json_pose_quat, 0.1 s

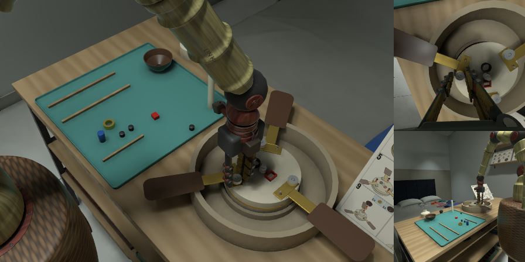R 539 -156 96, 0 0 -100, 100 -4 0, 32. Base. Camera 135 -542 868, 40 54 -74, 79 -61 -1
{"arm": {"position": [0.539, -0.156, 0.096], "rotation": [0.001, 0.720, 0.693, 0.000], "gripper": 0.032}, "base": [0.000, 0.000, 0.000]}

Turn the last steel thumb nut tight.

{"arm": {"position": [0.539, -0.157, 0.096], "rotation": [0.000, 0.522, 0.853, 0.001]}}
